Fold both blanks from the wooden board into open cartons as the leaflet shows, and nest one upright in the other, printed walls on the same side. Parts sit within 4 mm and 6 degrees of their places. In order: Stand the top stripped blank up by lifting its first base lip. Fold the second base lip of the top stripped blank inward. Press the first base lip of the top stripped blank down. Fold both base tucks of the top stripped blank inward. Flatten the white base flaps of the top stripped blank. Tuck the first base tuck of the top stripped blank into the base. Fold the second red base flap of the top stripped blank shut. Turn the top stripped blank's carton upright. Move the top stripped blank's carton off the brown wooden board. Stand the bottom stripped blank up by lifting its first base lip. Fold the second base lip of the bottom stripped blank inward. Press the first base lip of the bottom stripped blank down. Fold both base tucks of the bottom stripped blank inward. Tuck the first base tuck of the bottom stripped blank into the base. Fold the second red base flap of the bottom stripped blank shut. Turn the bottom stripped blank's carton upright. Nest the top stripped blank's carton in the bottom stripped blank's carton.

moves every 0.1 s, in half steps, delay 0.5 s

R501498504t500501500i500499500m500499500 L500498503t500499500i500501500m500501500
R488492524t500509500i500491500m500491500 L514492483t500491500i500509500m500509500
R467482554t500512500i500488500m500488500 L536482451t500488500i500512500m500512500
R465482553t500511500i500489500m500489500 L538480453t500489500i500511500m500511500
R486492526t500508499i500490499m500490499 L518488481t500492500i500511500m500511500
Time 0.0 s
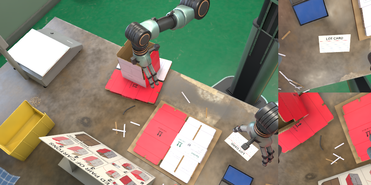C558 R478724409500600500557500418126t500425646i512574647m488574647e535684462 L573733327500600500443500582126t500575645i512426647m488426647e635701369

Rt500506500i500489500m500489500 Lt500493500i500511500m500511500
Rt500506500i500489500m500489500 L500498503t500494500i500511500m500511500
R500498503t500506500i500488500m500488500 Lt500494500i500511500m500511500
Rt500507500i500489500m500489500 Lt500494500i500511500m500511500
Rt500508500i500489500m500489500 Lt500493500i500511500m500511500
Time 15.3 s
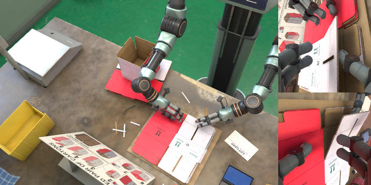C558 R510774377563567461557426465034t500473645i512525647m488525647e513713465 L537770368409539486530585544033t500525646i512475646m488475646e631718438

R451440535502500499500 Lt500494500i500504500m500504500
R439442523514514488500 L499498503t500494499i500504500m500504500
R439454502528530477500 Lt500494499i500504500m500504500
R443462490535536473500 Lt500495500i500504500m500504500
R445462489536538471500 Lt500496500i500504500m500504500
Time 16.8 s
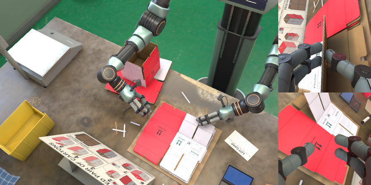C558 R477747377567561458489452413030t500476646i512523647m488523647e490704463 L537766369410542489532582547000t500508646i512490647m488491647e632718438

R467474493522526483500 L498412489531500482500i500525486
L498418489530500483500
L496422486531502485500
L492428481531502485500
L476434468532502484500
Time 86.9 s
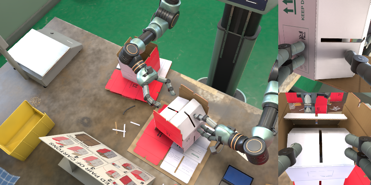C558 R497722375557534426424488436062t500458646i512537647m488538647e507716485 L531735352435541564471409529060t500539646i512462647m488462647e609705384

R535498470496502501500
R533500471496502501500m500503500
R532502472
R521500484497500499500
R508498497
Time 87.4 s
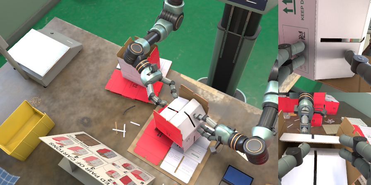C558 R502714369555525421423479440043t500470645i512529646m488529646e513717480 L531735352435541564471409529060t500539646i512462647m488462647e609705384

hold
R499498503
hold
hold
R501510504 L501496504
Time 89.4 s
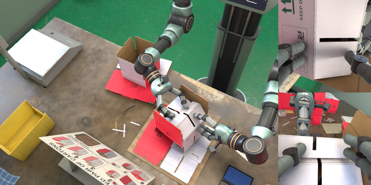C558 R510723362553526419422477441056t500463646i512536647m488536647e523717475 L531735353435542564470409529060t500539646i512462647m488462647e608704384

R504514499505500504500 L501500504498500497500
R503510498 L501500504496500498500
R503510498504502502500 L498498504495500496500
R503510501504502502500 L498500504494500494500
R501510504 L497500507492500491500
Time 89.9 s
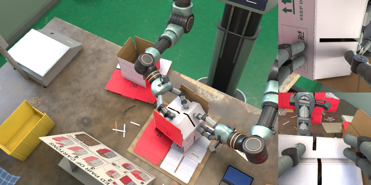C558 R510724362553527420423477441056t500463645i512536647m488536647e523717475 L531735353436543563469410530060t500539646i512462647m488462647e608705385

R497512507501500502500 L498502508491500489500
R496512508502500503500 L496502508489500490500
R496512505 L496502505489500490500
R498512504 L499502506492500491500
R498508504 L499502506493500493500
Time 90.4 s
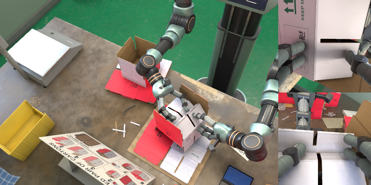C558 R511728361552531420423477441056t500463646i512536647m488536647e524717474 L530735353437548561466412533060t500539646i512462647m488462647e608705386

R501504504t500500499
hold
hold
hold
hold
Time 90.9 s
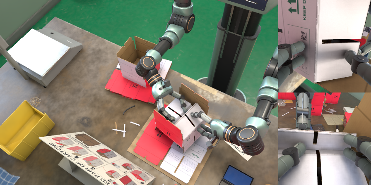C558 R510731362551533421423477441056t500463646i512536647m488536647e524717475 L529737354442559557458419541060t500539646i512462647m488462647e606707389

hold
R497496502t500499501 L501500504495498496500
R493494500 L497502507493498493500
R491494504501500502500 L497504507493500493500
R491494508 L497504507493500493500
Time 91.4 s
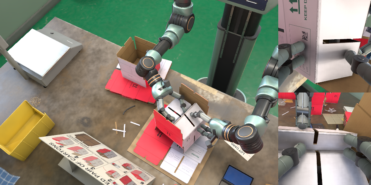C558 R510732362551533421423477441056t500463645i512536647m488536647e523717475 L529737354443561556457420542060t500539646i512462647m488462647e605707389

R492496513504502502500 L499506506494500494500
R489500517505502504500 L499508506494500494500
R488502518506502506500 L501510504495500496500
R485504517506502506500 L501508504497500495500
R487506516505502504500 L499508503
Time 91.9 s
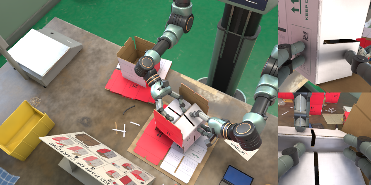C558 R508732362551534421423476440057t500462646i512536647m488536647e522717475 L529738355445565553453424545060t500539646i512462647m488462647e604707391

R492504513504500502500 L499506503
R496502508 L501506502
R497498507501500502500 L504500499
R490482514 L513482491
R484466520 L520464482
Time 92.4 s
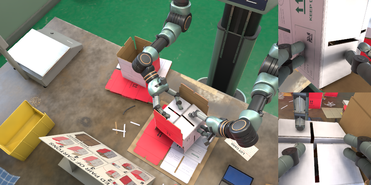C558 R505732366548539422423476441057t500462646i512536647m488536647e520718478 L529741356449570549449429549060t500540646i512462647m488462647e603708393

R488472515 L514472488
hold
hold
L501498502
R502498503t500504500i500496500m500496500 L502496499497502502500t500496500i500504500m500504500
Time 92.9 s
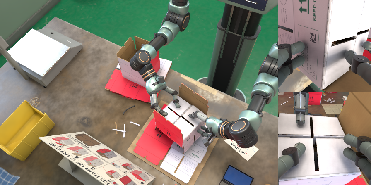C558 R502732369548542423423477440057t500462646i512536647m488536647e518718480 L530741354449570549449429549060t500539646i512462647m488462647e603708392

R503492515498496494500t500512500i500488500m500488500 L501486490491516515500t500488500i500512500m500512500
R502486525500490488500t500512500i500488500m500488500 L498476482485528532500t500488500i500512500m500512500
R499482527500488486500t500502500i500499500m500499500 L489468476481534541500t500488500i500512500m500512500
R495478525500488486500t500510497i500492498m500492498 L481464472480532542500t500495499i500505499m500504499
R492478524498488487500t500504500i500496500m500496500 L475462469479530540500t500484495i500513496m500512497
R493478526498488487500t500511497i500492498m500492498 L473458470478530543500t500496499i500504499m500503500
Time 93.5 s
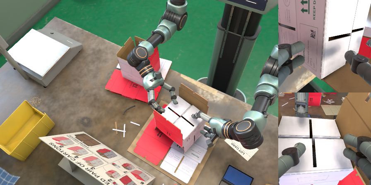C558 R501728371548542423423477440056t500463646i512535647m488536647e516718482 L531737352449571549450429550059t500539646i512463647m488462647e604707390

R499478527498488487500t500520492i500485495m500485495 L474458472476528544500t500488497i500509498m500509498
R505478526498486487500t500503500i500498500m500498500 L477460472475524543500t500506503i500496502m500498502
R515478526498486487500t500492503i500504502m500504502 L481462474475522543500t500506502
R520478527498488487500 L485464477475520545500
R523480528498488487500t500493502 L488468479471518548500m500498500
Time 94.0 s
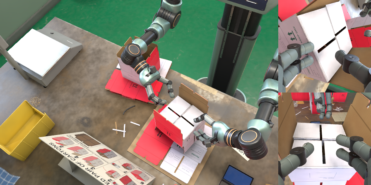C558 R500724377560535428427485433030t500477645i512523646m488523646e508717485 L527729345441560554493430571028t500522644i512478646m488477646e603701382

R526480528498486487500 L490472481470516546500
R524482530498486487500 L486474483469512544500
R519484528498488487500 L485478484473510542500
R512490518498492494500 L489486490483506525500
R504496507499496498500 L497494499494502509500
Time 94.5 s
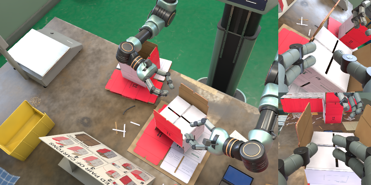C558 R502718384572526435434494425024t500479645i512520646m488520646e503716488 L520718337432546557536454581026t500522645i512479647m488479647e600693374

hold
hold
hold
hold
hold
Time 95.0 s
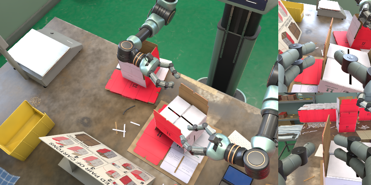C558 R507714391581517443443499418028t500477645i512522646m488522646e503716491 L516712332423532555556492582028t500523645i512478647m488478646e599689370

L502498503
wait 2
R519500492 L488504515498500501500
R534504482 L474510526
R540506476 L469512530498500501500
R536504479 L473510528
R523502487 L483506518498500501500
hold
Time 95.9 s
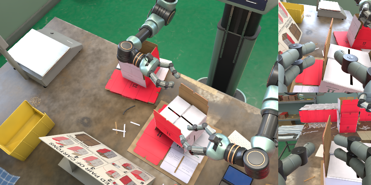C558 R507714391581516444443499418028t500477645i512522646m488522646e503716490 L516712333423532555556492582028t500523645i512478647m488478646e599689370

hold
hold
hold
Rt500504500i500497500m500497500 Lt500496500i500504500m500504500
Rt500505500i500496500m500496500 Li500505500m500505500
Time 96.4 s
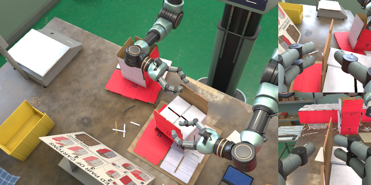C558 R516715385581516444443499418028t500477645i512522646m488522646e512717485 L509715339423532555556494582028t500523645i512478647m488478646e596692375

R501498502498500501500t500505500i500496500m500496500 Lt500495500i500505500
Rt500505500i500496500m500496500 Lt500495500i500505500m500505500
Rt500505500i500496500m500496500 Lt500496500i500505500m500505500
Rt500505500i500496500m500496500 Lt500496500i500505500m500505500
Rt500505500i500496500m500496500 Lt500496500i500506500m500505500
Rt500505500i500496500m500496500 Lt500496500i500506500m500505500
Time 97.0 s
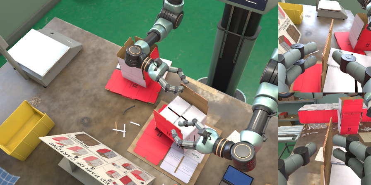C558 R516715385581516444443499418021t500481645i512519646m488519646e512717485 L509715339423532555556494582021t500520645i512482647m488481646e596692375

Rt500505500i500496500m500496500 Lt500496500i500506500m500505500
Rt500505500i500496500m500496500 Lt500496500i500506500m500505500
Rt500505500i500496500m500496500 Lt500496500m500505500
Rt500501500i500495500m500496500 Lt500499500i500501499m500502500
Rt500499500i500501500m500498500 Lt500488494i500510495m500509496
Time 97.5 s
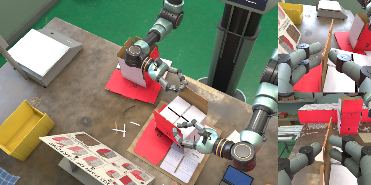C558 R516715385581516444443498418009t500488645i512513646m488514646e512717485 L509715339423532555556494582008t500513645i512489647m488488647e596692375

Rt500513493i500491496m500491496 Lt500477486i500519489m500518490
Rt500526485i500482491m500483491 Lt500469479i500526485m500525485
Rt500533477i500475486m500476486 Lm500524486
Rt500531478
R502498503t500530479 Lt500471481
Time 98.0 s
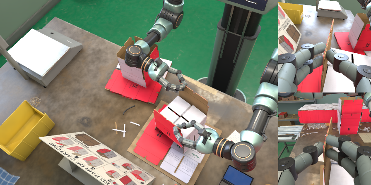C558 R516715385581516444443498418000t500492646i512509647m488509647e512717485 L509715339423532555556494582000t500510646i512494647m488493647e596692375

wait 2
R498490501516498487500 L508490504480500518500
R496484501532498472500 L514484510463500534500
R494488502537498469500 L519488511456498539500
R492494503537496473500 L520494513455498537500
R491500504538494475500 L523502513453496534500
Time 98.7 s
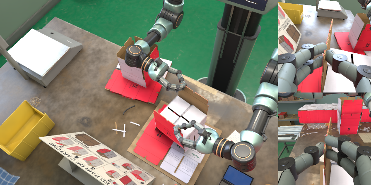C558 R516715385581516443443498418000t500495645i512508646m488508646e512717485 L509715339423532555556494582000t500508644i512495646m488494646e596692375

R489502502541494475500 L522506512450494530500
R489504502545494478500 L520506513448494530500
R492504503543494479500 L518506512448496530500
R496508501543496479500 L514512510449498528500
R497514499542498477500 L508516509449498528500
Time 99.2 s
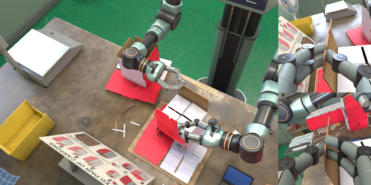C558 R514713385585513449448531421000t500495645i512508646m488508646e508716481 L512713340414526545552534578000t500508644i512495646m488495646e604702382

R499518498544498476500 L505522508448498530500
R499518498543498474500 L504524507450500530500
R498516497545500473500 L504522507450500530500
R498514497546500475500 L503516505449500531500
R497512499546500475500 L502514503448500530500
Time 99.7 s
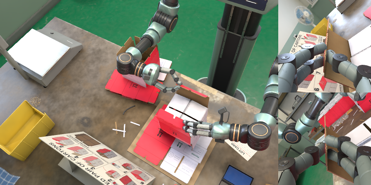C558 R512715386590512458463571440000t500495644i512508646m488508646e504714476 L517716343406519529532579552000t500508644i512495646m488495646e614711393

R497510499545500473500 L499512503448500530500
R500510500545500473500 L498512501449500531500
R501510502545500473500 L499512498449500531500
R502510503545502473500 L498510497448500530500
R502510503541502475500 L498510497451500527500
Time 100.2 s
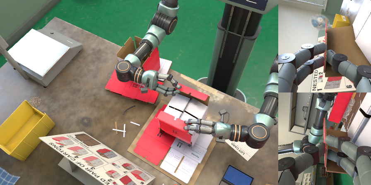C558 R511719385593505463485596476000t500495644i512509646m488507646e503713472 L518721344403502523504600508000t500508644i512495646m488495646e616713398

R502508503525500484500 L499508498469500518500
R501502504507498496500 L501502497492498503500
R497496502485498510500 L507496500521498484500
R496490498468500521500t500529481m500476486 L511488505543500471500
R496486493460500524500 L510484512555500467500
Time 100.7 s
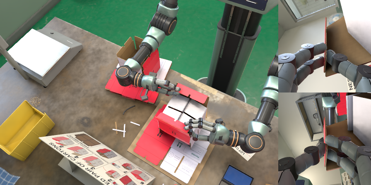C558 R511722384593497463511598518000t500495644i512508646m488507646e503712470 L518724343405485526476589462000t500508644i512495646m488495646e612711394

R496486493459500525500t500524485i500479489m500480489 L510482515556500465500
R497486495459500525500t500520488i500482491m500483491 L509482513556500465500
R497488495459500525500 L507484510556500465500
R497488495459500525500 L504484507556500465500
R498490497462500522500 L503486505551500469500
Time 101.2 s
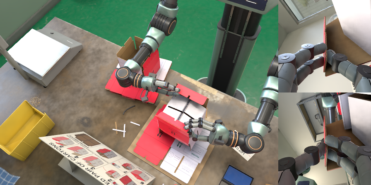C558 R510722384593497463510598517000t500495644i512508646m488508646e502712469 L518724344404487526479591466000t500508644i512495646m488495646e613712396

R499494498475500514500 L502492503532498479500
L502496503512500492500
Rt500523486i500479490m500482490
Rt500520488i500481491m500484492
hold
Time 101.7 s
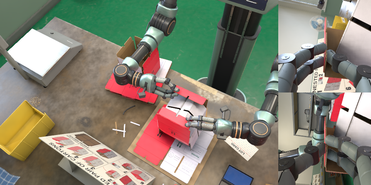C558 R509719382593505463486597478000t500495644i512509646m488507646e501711468 L519720347403506524511598518000t500508644i512495646m488494646e618714400

Rt500512495i500489496m500491496 Lt500483490i500514493m500514493
Rt500501500i500499500m500499500 L501500502t500498499i500502499m500501499
Rt500499500i500501500m500501500 Lt500501500i500499500m500499500
Rt500498499i500502499m500503499 Lt500502500i500498500m500498500
Rt500497499i500503499m500503499 Lt500503500i500497500m500497500
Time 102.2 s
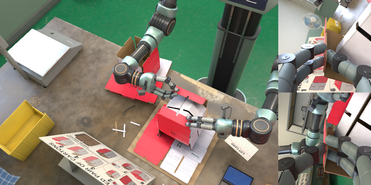C558 R509719381592507462480593468000t500495644i512509646m488507645e501711468 L520719347404512525520593532000t500508644i512495646m488495646e618714400

Rt500491500i500507500m500508500 Lt500507500i500491500m500493500
Rt500487500i500510500m500510501 L501498502t500511500i500487500m500488500
Ri500507500 Lt500508500i500490500m500490500
Rt500494501 Lm500494500
Ri500501501
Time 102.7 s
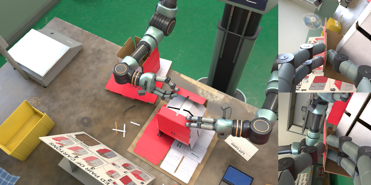C558 R509719381592507462480593468000t500493645i512511646m488509646e501711468 L520719347404512525520593532001t500510645i512493646m488492646e618714400

hold
hold
R494498506 L510496501500496500500
R479496512 L525496498500488500500
R466494518 L539494494498482501500
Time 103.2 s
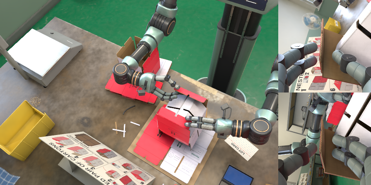C558 R509719381592507462480593468023t500480645i512520646m488519646e501711468 L520719347404512525520593532022t500520645i512481646m488481646e618714400

R458494520 L546492494498476501500
R466496518 L538492496500478500500
R482496509 L521496498
L504498499
hold
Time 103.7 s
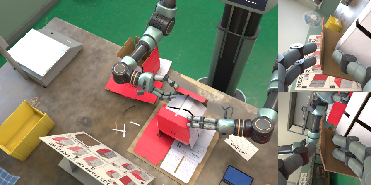C558 R507719382592506462480593468024t500479646i512520647m488520646e500711469 L522719346403512521519593533023t500521645i512480646m488480646e621715401

hold
hold
hold
R503498505
hold
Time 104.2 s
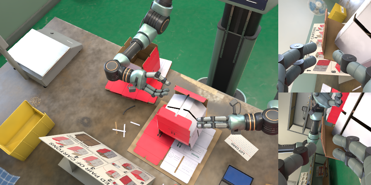C558 R499718385592506462480593468024t500479646i512520647m488520646e494709470 L529718345401512508514593535023t500521645i512480646m488480646e631716406

hold
hold
R505496497504500502500t500493500i500507500m500508501 L509508506523500495500t500509500i500491500m500492500
R509494492511500505500t500484500i500515500m500516501 L516518513547502488500t500517500i500483500m500483500
R510490489513502506500t500477499i500523499m500523500 L516518513557502484500t500517500i500483500m500483500
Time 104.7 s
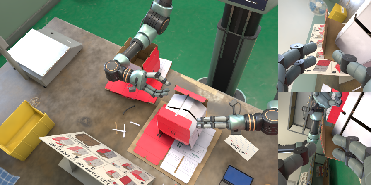C558 R500718385592507462480593468024t500479646i512520647m488520646e495709470 L529718345401512508514593535023t500521645i512480646m488480646e631716406

R508488487512502504500t500477500i500523500m500523500 L510512512558500483500
R507488486512502504500 L506508513556498483500m500495500
R507488486512502504500 L503506512554498481500
R510488486511502505500 L500502512554498481500
R510488486511504505500 L502502511553496479500
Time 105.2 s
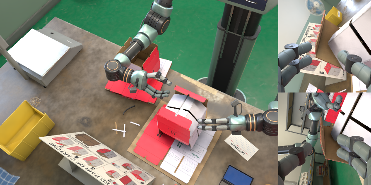C558 R500718384592511462478594473044t500469646i512529647m488529647e495709470 L531721346402516512520581555045t500532645i512470647m488470646e632716406

R510488486511504505500 L503502508552494478500
R511488488511504505500 L503502508552494478500
R513490487509504503500 L503502508554494477500
R513492487509506503500 L504504507550492474500
R513492487511506505500 L506506506550490474500
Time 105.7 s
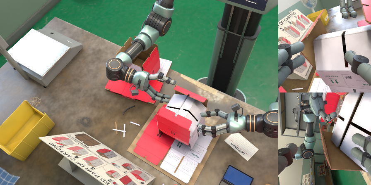C558 R503715379590519462474595485082t500450646i512548647m488548647e496708466 L532723349405524521529537588060t500539645i512462646m488462646e631716404

R512494490512506504500 L509506506550490474500
R513496491509506503500 L511508505549488473500
R515498490509506503500 L512510507550486470500
R515500490509506503500 L510514508548486468500
R513500491509508503500 L508514509547486469500
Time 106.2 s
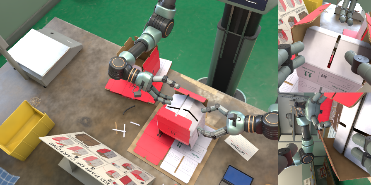C558 R505713375588526460470595496082t500450646i512549647m488549647e499708464 L533725351410533529525483596060t500539645i512462646m488462646e629715401

R514500493509508503500 L508514512547484469500
R514500493509508503500 L505514516546482468500
R513502494507508503500 L502514518544482469500
R512502492507508503500 L500512522543480467500
R512502492508510502500 L493510526544480464500
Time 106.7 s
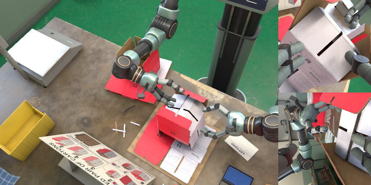C558 R509713371584533458466594507082t500450646i512549647m488549647e503709461 L536729352417542536502438578060t500539645i512462646m488462646e627714398

R508500495508508502500 L488506529540482469500
R505500497504506502500 L492502520525488479500
R502498499501502502500 L498500508507496493500
R501498502
hold
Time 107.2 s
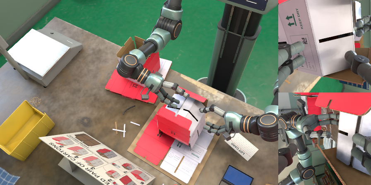C558 R512714368580539454465592517082t500450646i512549647m488549647e507710460 L537733357424550541468415543060t500539645i512462646m488462646e624714399

hold
hold
hold
R499498503 L498498501
hold
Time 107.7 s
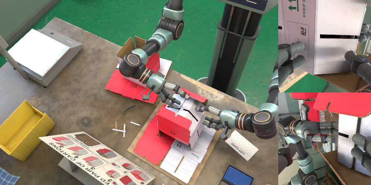C558 R513714367578541453465591522082t500450646i512549647m488549647e510710460 L535734360427552544455415527060t500539645i512462646m488462646e621715401

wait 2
R504502499 L494506506502500503500
R508504497 L488512508503500505500
R508502497 L490508507503500505500
R504502499
R503504501 L499500503
R503508501
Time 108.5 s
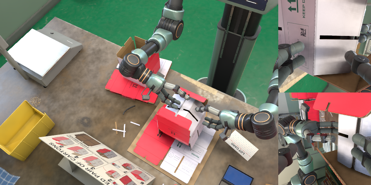C558 R513714367578541453465591521082t500450646i512549647m488549647e509710460 L535734360427552544455415527060t500539645i512462646m488462646e620714400

R504510499
R504510499
R504510499
R504508499
R507508500
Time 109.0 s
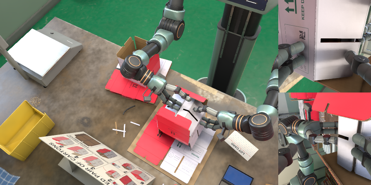C558 R514716366578541453465591521082t500450646i512549647m488549647e510710459 L533736360425549545458413525060t500539645i512462646m488462646e619715401

R507508500 L501498502499500498500
R506508498
R508508497
R509506496
R508504497i500500499
